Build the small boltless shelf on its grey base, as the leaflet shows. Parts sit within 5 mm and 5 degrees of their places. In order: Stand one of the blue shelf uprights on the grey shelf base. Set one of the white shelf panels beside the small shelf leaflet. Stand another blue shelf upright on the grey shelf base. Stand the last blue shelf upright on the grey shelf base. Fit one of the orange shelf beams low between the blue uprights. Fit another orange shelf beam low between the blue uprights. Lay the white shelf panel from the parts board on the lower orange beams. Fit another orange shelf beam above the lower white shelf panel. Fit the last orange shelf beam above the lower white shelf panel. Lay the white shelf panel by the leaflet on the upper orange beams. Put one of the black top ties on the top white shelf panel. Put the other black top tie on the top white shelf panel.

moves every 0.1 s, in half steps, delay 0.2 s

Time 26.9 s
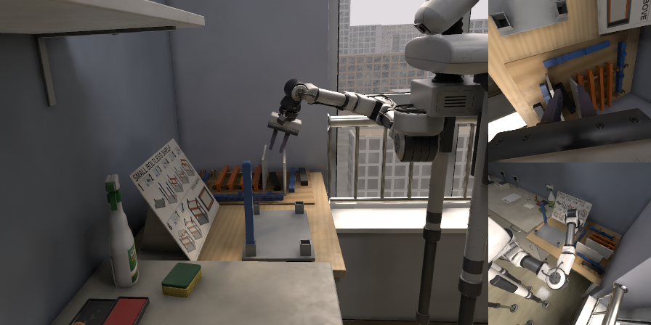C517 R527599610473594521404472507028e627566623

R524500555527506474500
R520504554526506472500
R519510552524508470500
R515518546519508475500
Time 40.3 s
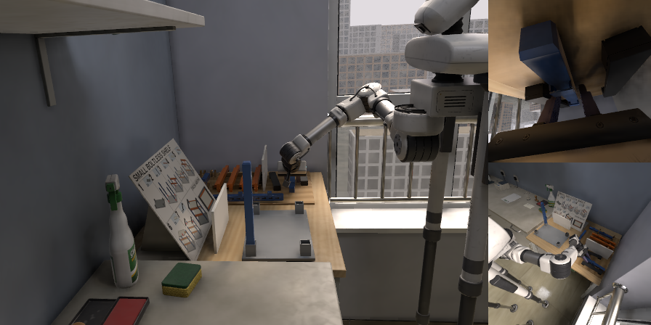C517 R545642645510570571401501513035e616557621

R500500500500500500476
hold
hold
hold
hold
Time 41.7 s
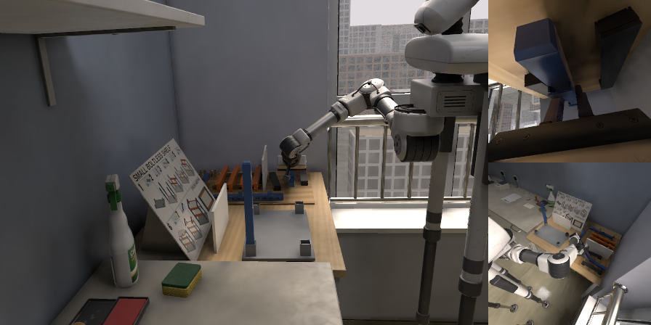C517 R544633645510570571401501513021e618552620

R500492500
hold
hold
hold
R500478500
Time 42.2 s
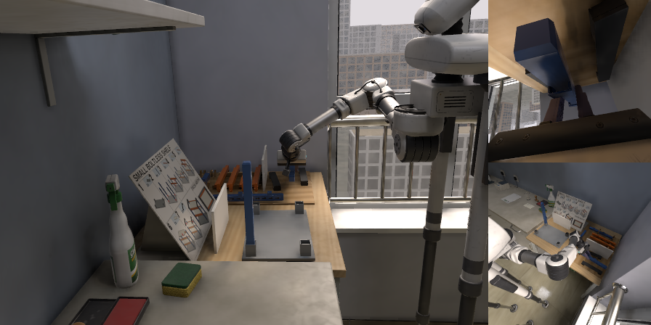C517 R544631645510570571401501513021e620552620

R499456496498500502500e518496499
R496456484497500508500e531514506
R490470471494498515500e529514504
R483478454491494523500e535506501
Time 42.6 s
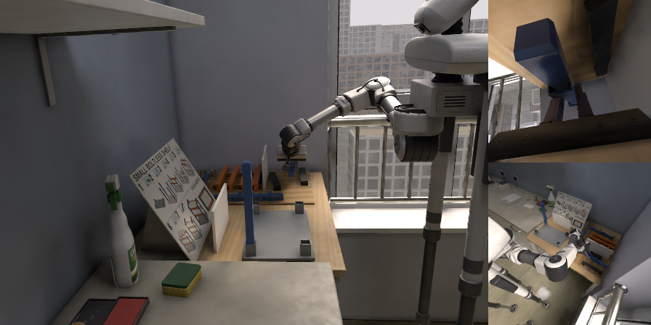C517 R544624643507572569401497513021e623552620

R479478438486492530500
R480476428482492531500
R479474422478490529500
R478474414476490528500
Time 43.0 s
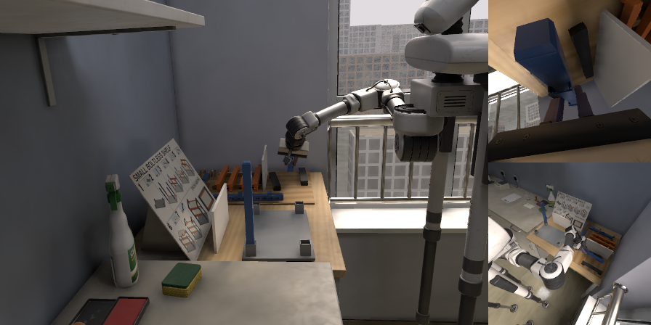C517 R540620631490578562403479509021e631554620

R479472408473490526500
R481470406471490522500
R484470403468488519500
R484468399468488517500e508510501
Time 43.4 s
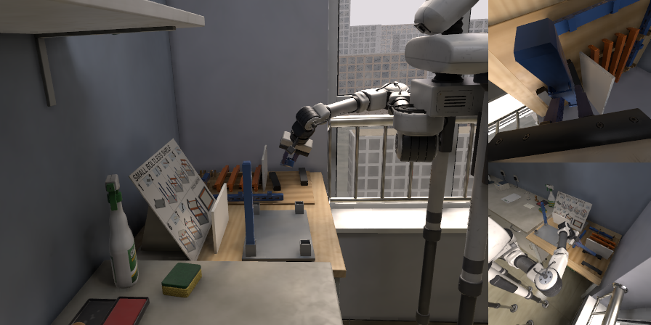C517 R535613609468585541408461508021e637557620

R485466395467488513500
R489464393465486509500
R488464391463486507500
R490464390464486505500
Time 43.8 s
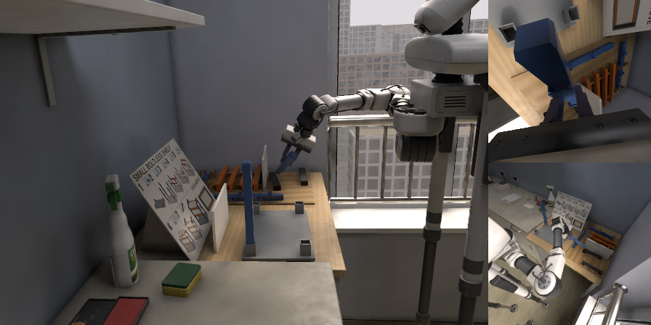C517 R533607589458589519411456510021e637560621

R492464390464486501500
R494464388464486499500
R494464388463486497500
R496466389463486495500
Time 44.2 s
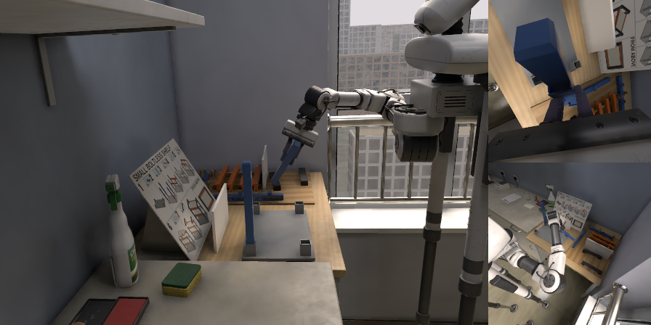C517 R531599565456589491411457513021e630564622

R498468389465486493500
R502470387464486491500
R504472388466486489500
R506474388467486484500
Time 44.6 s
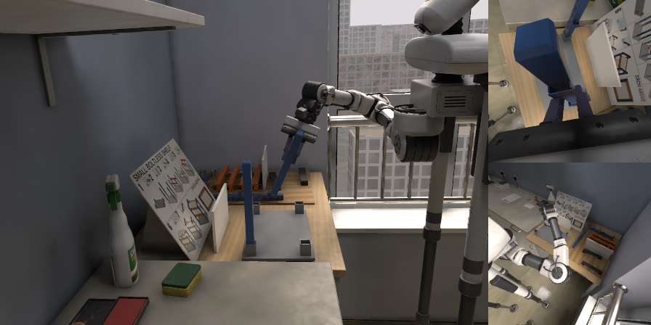C517 R531592541463586464407466515021e616567623

R510478387469486482500
R514484387471488478500
R516488389474490475500
R519498394478490475500
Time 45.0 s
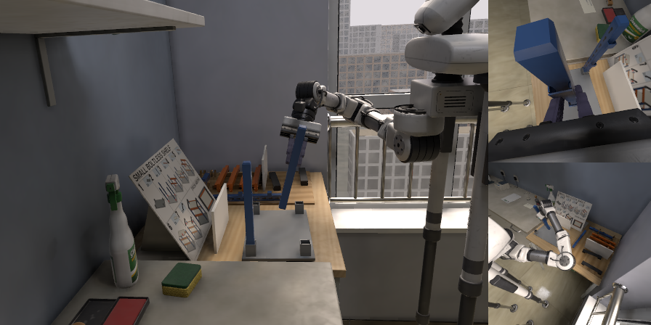C517 R533588517479579442402482511021e598569620

R519506406482492476500
R514518439490494483500
R507528475495498493500
R503534495
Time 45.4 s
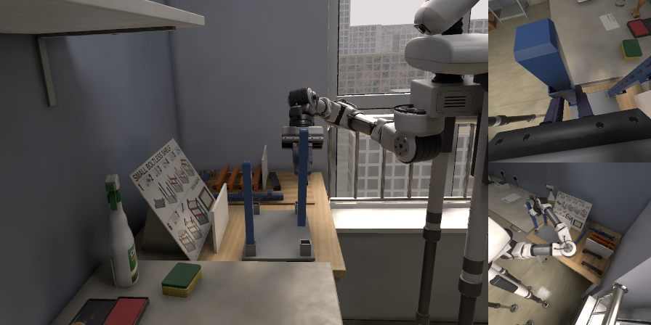C517 R537589497496573432400500507021e582570614

R500534500500500500500
R498522500
hold
hold
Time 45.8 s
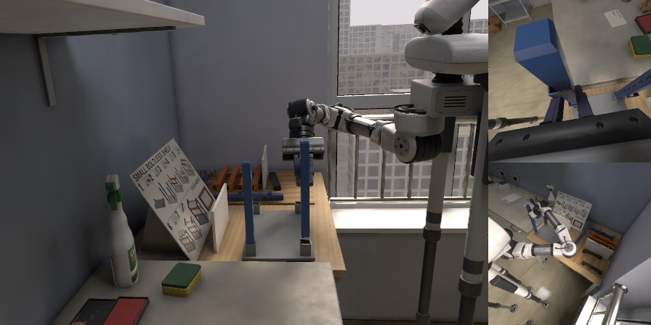C517 R537596496496572431400501507021e582573614

hold
hold
R500504502
R500510502498500500500
R500512502
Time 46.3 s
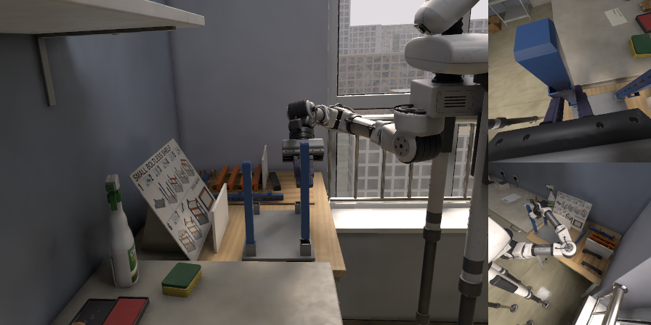C517 R537596497496573431400501507021e583574615

R500514502
R502516500
R502518500
R500524500
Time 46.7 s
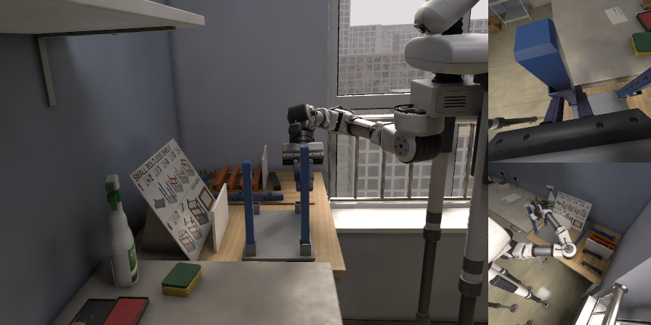C517 R537600497496572431400501507021e583576615

R498530500
R500530500
R500526500
R500516500
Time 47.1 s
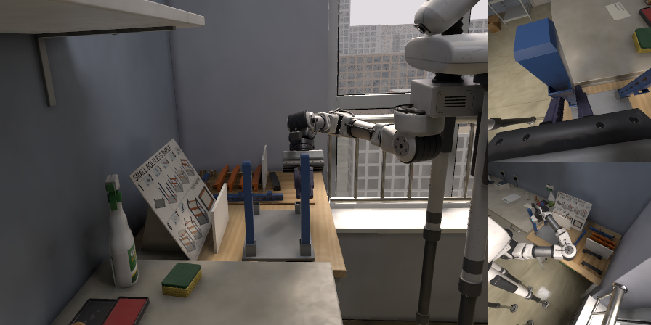C517 R537605497496572431400501506021e584579615

R500510502
hold
hold
hold
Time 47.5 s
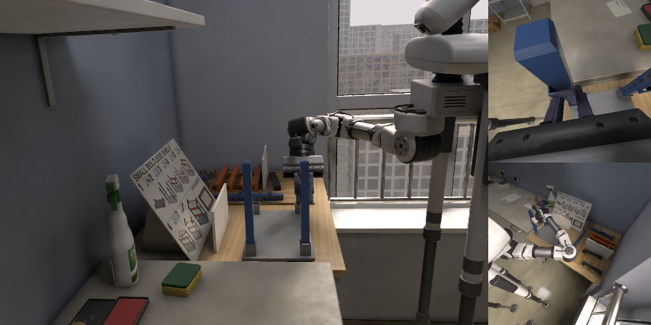C517 R537607497496572430400501507021e585580616

R500504500502500500514
hold
hold
hold
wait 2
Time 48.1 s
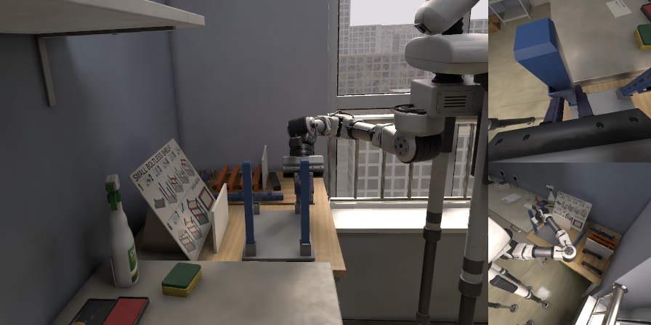C517 R537608497496572431400501507035e585580616

R501490508
R501474522
R502458540500502500500
R502448554500504500500
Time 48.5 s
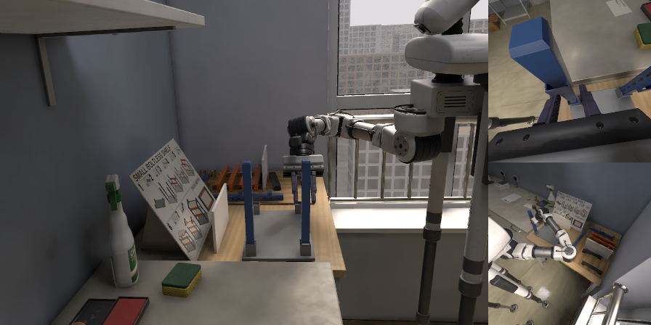C517 R537604500496572431400501507035e586579616

R497446563500514500500
R490450568498526500500e570476520
R484456569498534500507
R478460570498538498500
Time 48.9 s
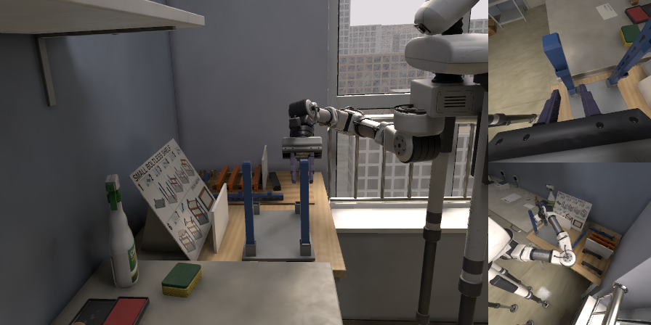C517 R536594512488572431402501518035e599576621

R472464571498538498500
R464466572497536496500
R456470575497536496500
R450476578497538496500
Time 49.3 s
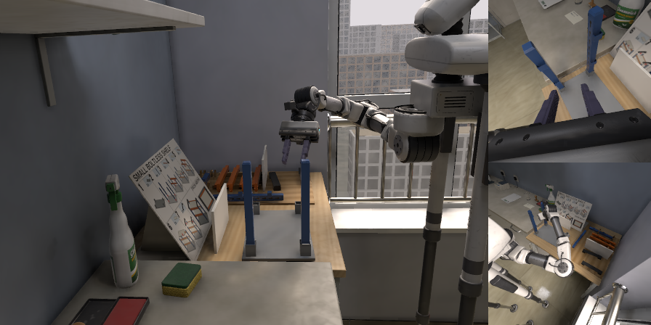C517 R529585530469571437412503547042e613571623

R449484580497538496500
R447494582499538494500
R446506587499538496500
R446518589500536498500
